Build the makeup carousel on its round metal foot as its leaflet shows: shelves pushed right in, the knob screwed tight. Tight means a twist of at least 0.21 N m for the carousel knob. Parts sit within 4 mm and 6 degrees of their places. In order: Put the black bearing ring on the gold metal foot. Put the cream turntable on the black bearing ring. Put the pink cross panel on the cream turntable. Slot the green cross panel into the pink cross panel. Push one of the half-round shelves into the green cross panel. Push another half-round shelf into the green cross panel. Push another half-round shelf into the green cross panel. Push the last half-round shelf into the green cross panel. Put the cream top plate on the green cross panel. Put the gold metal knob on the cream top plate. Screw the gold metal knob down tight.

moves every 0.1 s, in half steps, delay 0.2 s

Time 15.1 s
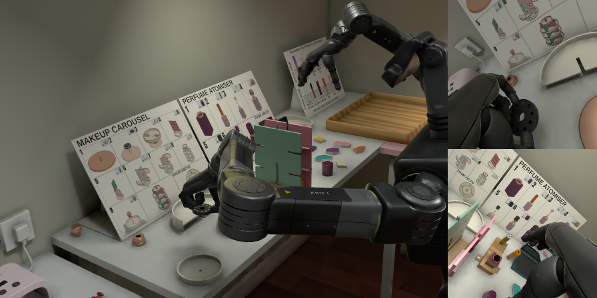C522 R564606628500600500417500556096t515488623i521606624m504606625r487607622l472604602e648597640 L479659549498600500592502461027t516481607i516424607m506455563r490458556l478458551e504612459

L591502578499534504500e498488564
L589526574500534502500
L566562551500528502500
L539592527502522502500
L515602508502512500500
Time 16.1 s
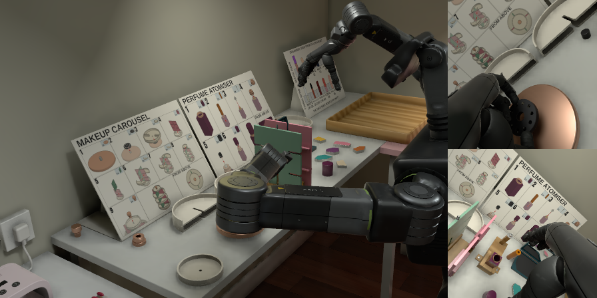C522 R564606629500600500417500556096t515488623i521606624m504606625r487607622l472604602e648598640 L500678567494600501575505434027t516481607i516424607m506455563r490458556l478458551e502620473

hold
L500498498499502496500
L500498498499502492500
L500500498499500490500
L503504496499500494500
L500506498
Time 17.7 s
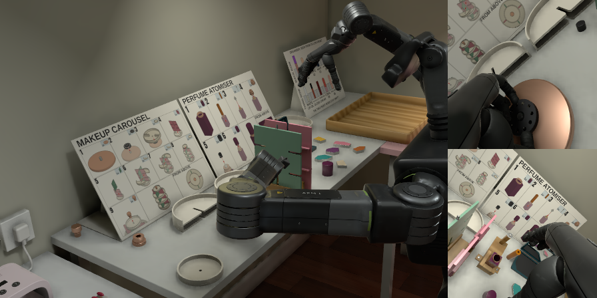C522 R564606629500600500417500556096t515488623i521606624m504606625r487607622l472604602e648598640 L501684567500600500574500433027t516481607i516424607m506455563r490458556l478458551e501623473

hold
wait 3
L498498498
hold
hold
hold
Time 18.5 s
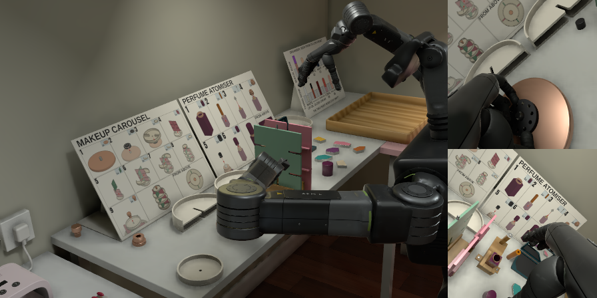C522 R564606629500600500417500556096t515488623i521606624m504606625r487607622l472604602e648598640 L500685567500600500574500433027t516481607i516424607m506455563r490458556l478458551e501623473

L500492498t500493498i501507499
L500484498t499500500i500501500
L500476498t500501500i500499500
L500472498t500502500i500499499
L500464498t500502501i500498501e502478498
L502456498t499503503i499497503m500500501e503474496
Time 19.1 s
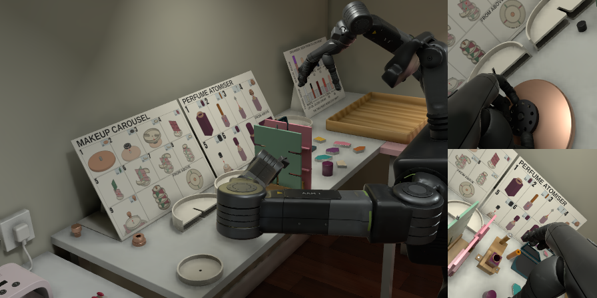C522 R564606629500600500417500556096t515488623i521606624m504606625r487607622l472604602e648598640 L500682567499600500574500433029t516483607i516422608m506455563r490458556l478458551e502622473

L502446498t499507508i499496507m500501505r500502503l500502504e504470499
L502446498i499495507m500502507r500502506l500501503
L500460498m500501507r500501505l501503504
L500482498m500500506r500500503l501501504
Li500500501r500500502l501501504
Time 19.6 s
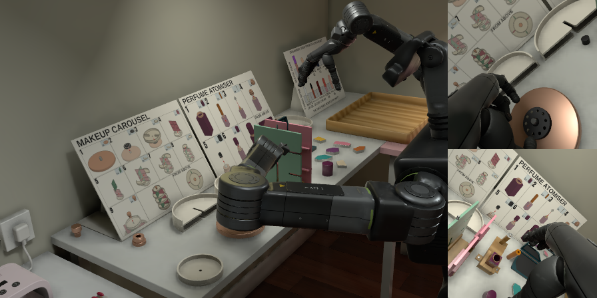C522 R564606629500600500417500556096t515488623i521606624m504606625r487607622l472604602e648597640 L500671567499600500574500433039t515490615i515416615m506457569r490460560l478460554e502616472

Lr500500502
Lr500500502l500500502
R504502517505504505500t500505501i500495501m500494500r500495500l500496502 Lm500500501r500500502
R507514553512510514500t500511501i500489501m500489500r500489500l500492504 Lr500500502
R511524588519514521500t500511501i500488501m500488500r500488500
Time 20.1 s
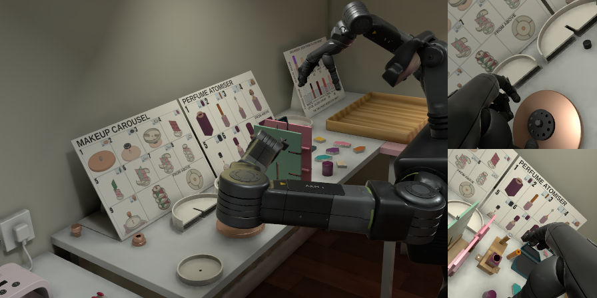C522 R564606629499600501417499556096t515489623i521604625m504605625r487605622l472603603e648598640 L500670567500600500574500433039t515491615i515416617m506457574r490460564l479461559e502616472

R513528601523516523500t500513500i500488500m500488500r500488500l500495502
R511528600525516525500t500512500i500489500m500488500r500488500l501494503
R509528598525518525500t500512500i500489500m500488500r500488500l501490503
R509528598525518525500t500513500i500489500m500488500r500488500l500486502
R509528598523518523500t500511500i500489500m500488500r500488500l500485501
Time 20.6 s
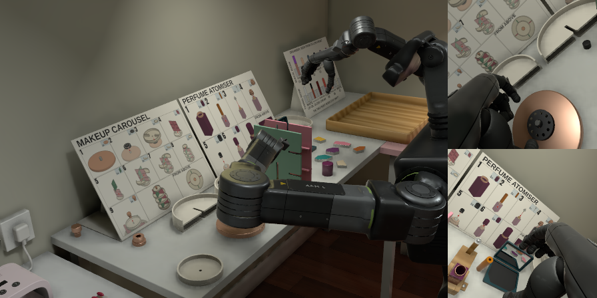C522 R565613653482596519428474564061t515509624i521584626m504585625r488585622l473591608e661609643 L500670567500600500574500433039t515491615i515416617m506457574r490460566l479461560e502616472

R509528598523516523500t500510500i500488500m500488500r500488500l500488500
R509528598523516523500t500509500i500494500m500495500r500495500l500490500
R509528598525516525500t500502500i500494500m500495500r500495500l500495500
R509530598525516525500t500503500m500497500l500497500
R508524578519514521500t500502499i500497499m500498499
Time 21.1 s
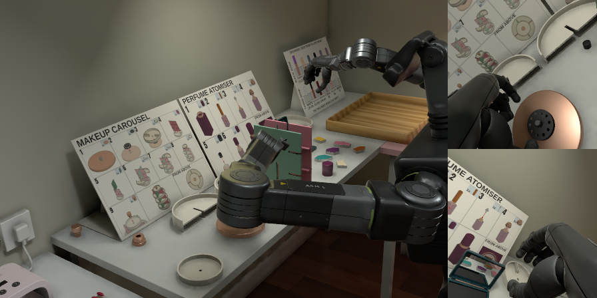C522 R567620678468586540444449566032t515523625i521570626m504571625r488571622l472572609e670619642 L500670567500600500574500433039t515491615i515416617m506457574r490460566l479461560e502616472

R504512543t501512497i500493498m500497499l500499500
Rt500501500i500499500m500499500
R501494496502500500500t500505499i500497500m500498500
Rt499496502i500504501m500501501
Rt500497501
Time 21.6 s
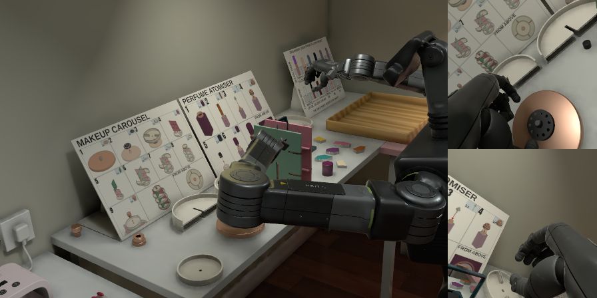C522 R567623689464579549453439564023t515529623i521565625m504567625r488569622l472571609e673622642 L500670567500600500574500433039t515491615i515416617m506457574r490460566l479461560e502616472

R501500496
R497502494496500503500
R491504491489498509500
R484506486480496514500
R478510481474494517500e498494502
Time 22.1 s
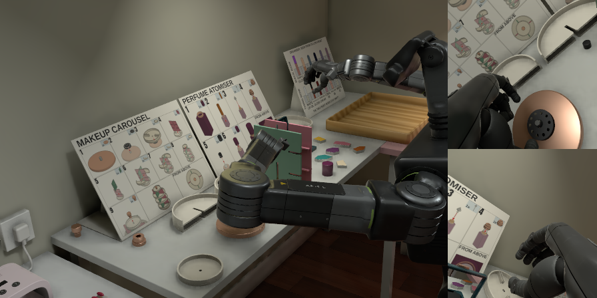C522 R567624689462580547455439565027t515526624i521568625m504568626r488569622l472571609e673622641 L500670567500600500574500433039t515491615i515416617m506457574r490460566l479461560e502616472

R473514476467494522500e494492503
R467512472460494527500e494494501
R464512467452494530500e494500503
R460506465445494535500e492498503
R459504462437496538500e487498504
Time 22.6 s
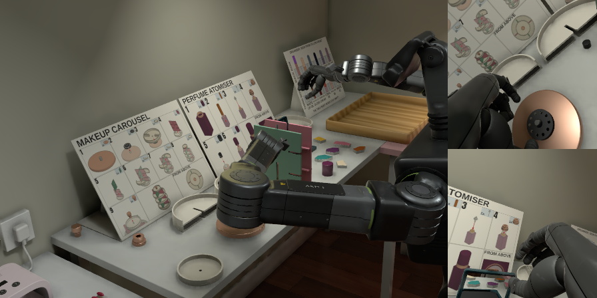C522 R559627682445581521461453579027t515526624i521568625m504568626r488569622l472571609e672621642 L500670567500600500574500433039t515491615i515416617m506457574r490460566l479461560e502616472

R457496460430498543500e487496504
R459488460421500546500e492498503
R461478463415502547500e492498503
R460468469407504550500e487498504
R462460479402506552500e485498504
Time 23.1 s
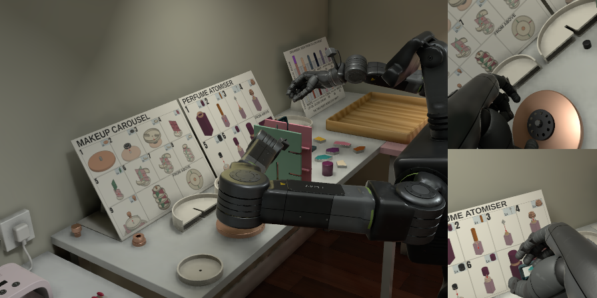C522 R548625672419554478470495595027t515526624i521568625m504568626r488569622l472571609e669621642 L500670567500600500574500433039t515491615i515416617m506457574r490460566l479461560e502616472

R467450490396510555500e485498504
R473442505390514554500e485498504
R479440519384516555500e485498504
R485438536380516557500e483498504
R493442554377518559500e483498504
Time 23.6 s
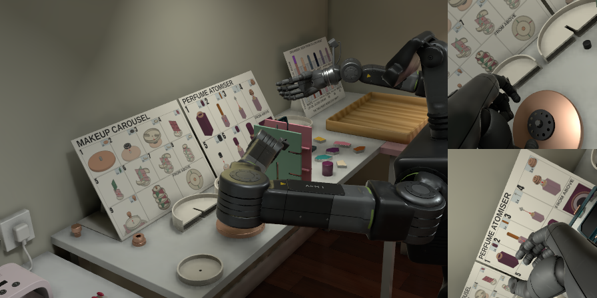C522 R540612671407486467466559573027t515526624i521568625m504568626r488569622l472571609e666620643 L500670567500600500574500433039t515491615i515416617m506457574r490460566l479461560e502616472

R503448569376520556500e483498504
R511460582373522558500e483498504
R518472593373522560500e479498505
R523488598375524562500
R531502601377524563500
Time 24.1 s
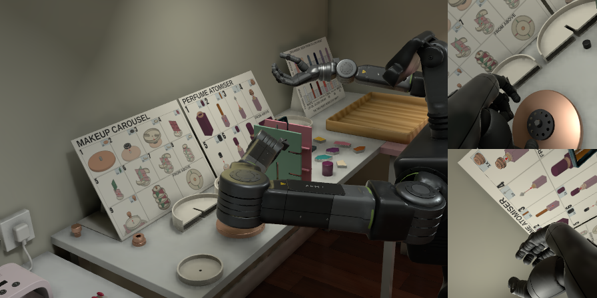C522 R541599691427437528436576503027t515526624i521568625m504568626r488569622l472571609e662619644 L500670567500600500574500433039t515491615i515416617m506457574r490460566l479461560e502616472

R535518599379526563500
R542534598381528565500
R543546588386528566500
R544558578390530566500
R544564566397532563500e481498504
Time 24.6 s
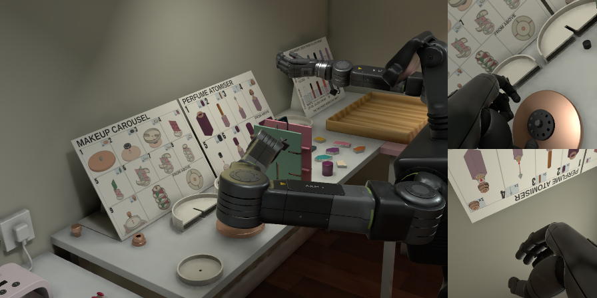C522 R551606718468473591405514471027t515526624i521568625m504568626r488569622l472571609e659619645 L500670567499600500574500433039t515491615i515416617m506457574r490460566l479461560e502616472

R541570554401534562500e484494502
R539570541407536560500e486494500
R536572531414536557500e481500504
R531568522423536552500e484498502
R530566514429536549500e486502502
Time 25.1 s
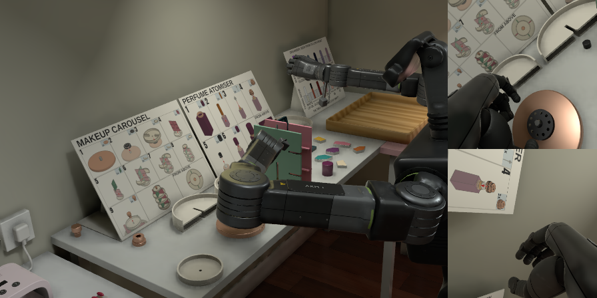C522 R562626731492541591412455513027t515526624i521568625m504568626r488569622l472571609e655619645 L500670567500600500574500433039t515491615i515416617m506457574r490460566l479461560e502616472

R525560507435534546500e486500502
R522554501440532541500e486498502
R519548496447532535500e486494500
R515540492456528531500
R511534491462526525500
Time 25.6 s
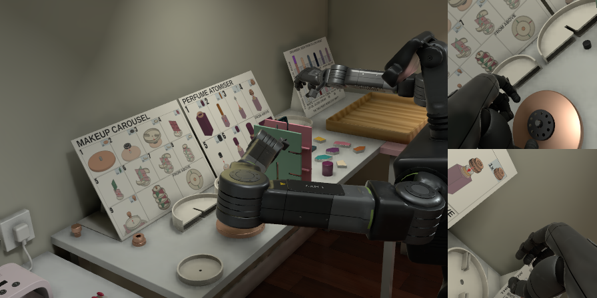C522 R568643733491580559442447562027t515526624i521568625m504568626r488569622l472571609e653619645 L500670567499600500574500433039t515491615i515416617m506457574r490460566l479461560e502616472

R509528491467520522500
R507520491476516517500
R505512493482512512500e492496501
R505506493489508507500
hold
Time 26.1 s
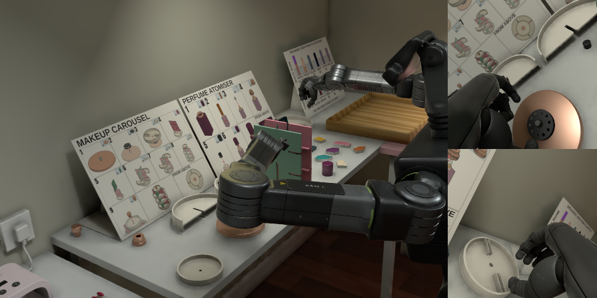C522 R570651730484590540462457582027t515526624i521568625m504568626r488569622l472571609e652619646 L500670567500600500574500433039t515491615i515416617m506457574r490460566l479461560e502616472

R501498496
hold
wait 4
R501494494
R501492494
hold
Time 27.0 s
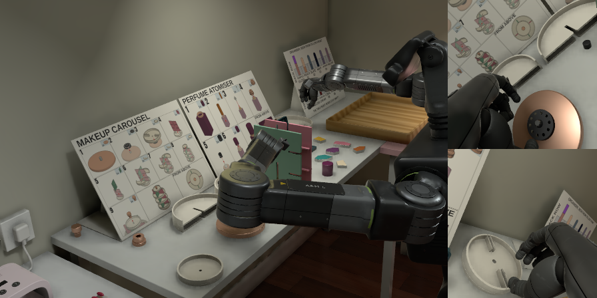C522 R570651730483591538464459583027t515526624i521568625m504568626r488569622l472571609e652619646 L500670567500600500574500433039t515491615i515416617m506457574r490460566l479461560e502616472

hold
hold
R492540503500504500500
R481582510500508500500
R476606517
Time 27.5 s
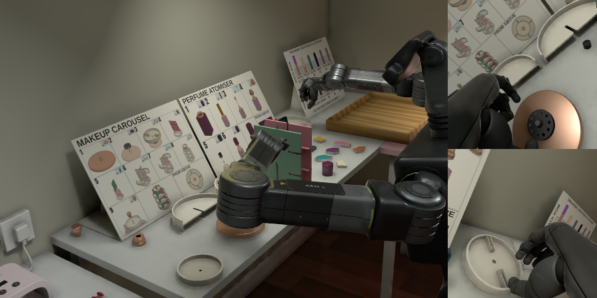C522 R569652730483591538465458584027t515526624i521568625m504568626r488569622l472571609e651619646 L500670567499600500574500433039t515491615i515416617m506457574r490460566l479461560e502616472

R481586522500506500500
R490550515e466516500
R497516504
hold
hold
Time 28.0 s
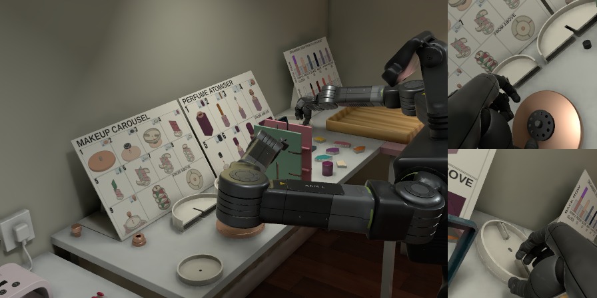C522 R565670734485591538468459585027t515526624i521568625m504568626r488569622l472571609e643625646 L500670567500600500574500433039t515491615i515416617m506457574r490460566l479461560e502616472

hold
R495520507
R492540517502498500500
R491548519
R494538515
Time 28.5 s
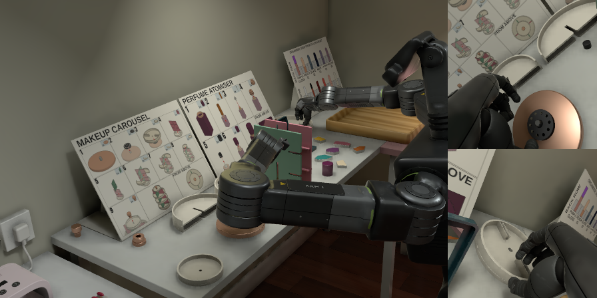C522 R565674736485591539467459585027t515526624i521568625m504568626r488569622l472571609e640627646 L500670567499600500574500433039t515491615i515416617m506457574r490460566l479461560e502616472

R494528511
R497524508
R497514504
hold
hold
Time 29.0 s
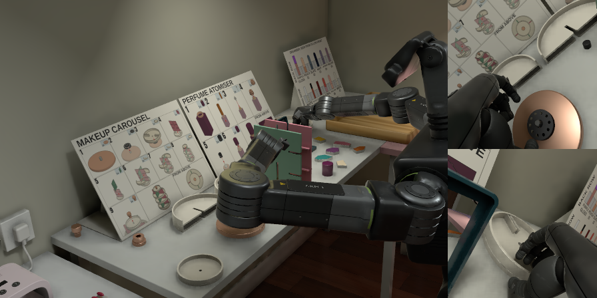C522 R563681739485591539467458585027t515526624i521568625m504568626r488569622l472571609e635631646 L500670567499600500574500433039t515491615i515416617m506457574r490460566l479461560e502616472

hold
Rt500502500i500497500m500496500r500497500l500497500
Rt500504500i500495500m500494500r500495500l500495500
Rt500504500i500495500m500494500r500495500l500495500
R502498498t500503501i500495500m500494500r500495500l500495500
Rt500503501i500495500m500494500r500495500l500495500
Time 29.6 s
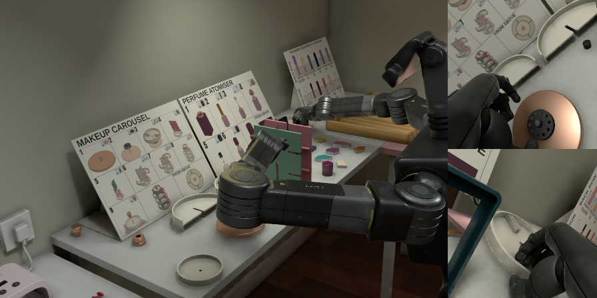C522 R563682739485591539467458585018t515530624i521564625m504563626r488564622l472566609e634632645 L500670567500600500574500433039t515491615i515416617m506457574r490460566l479461560e502616472

Rt500503500i500495500m500494499r500495500l500495500
Rt500505500i500494500m500494500r500494500l500495500
Rt500506500i500494500m500494500r500494500l500495500
Rt500500499i500494500m500495500r500494500l500494500
Rt500507498i500496499m500498499r500498499l501493500
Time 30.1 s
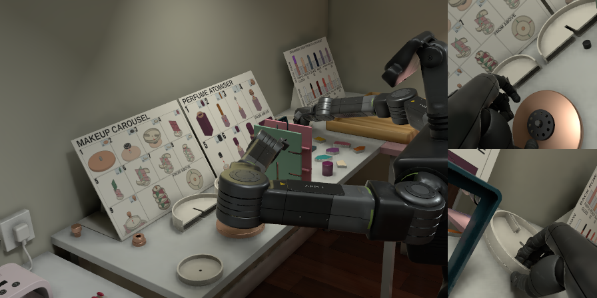C522 R563682739485591539467458585005t515535625i521555626m504554626r487557622l472559609e634632646 L500670567500600500574500433039t515491615i515416617m506457574r490460566l479461560e502616472

Rt502522491i499490495m500496497r501495498l501494500
Rt504535484i499485492m501493495r501495498
Rt505536481i499483491m501491495r501494498
Rt504534482i498481490m501490494l500497499
Ri498480490r501493497
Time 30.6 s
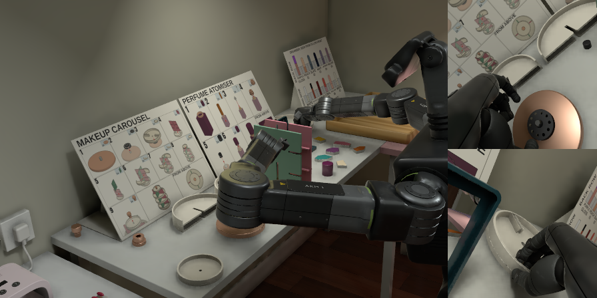C522 R563682739485591539467458585000t516540623i521554625m505552625r488555622l472552610e634631646 L500670567499600500574500433039t515491615i515416617m506457574r490460566l479461560e502616472

Rt504532483i501479490m500489494
hold
hold
R501488496 L487478476
R501476496 L472456454
R501456496 L460440438
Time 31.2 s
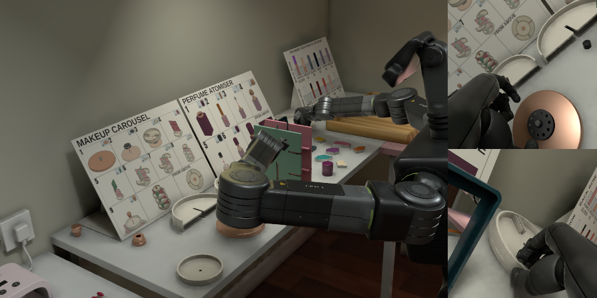C522 R563682739486591539467458585000t517540623i521554625m505551625r488553622l472550609e634631646 L500670567500600500574500433039t515491615i515416617m506457574r490460566l479461560e502616471

R503438494 L462442439e510478439
R516420486t501532483m500491495r500497498 L462442439
R533410476e556458505 L465444443
R549402468e574454502 L477462461
R551400462
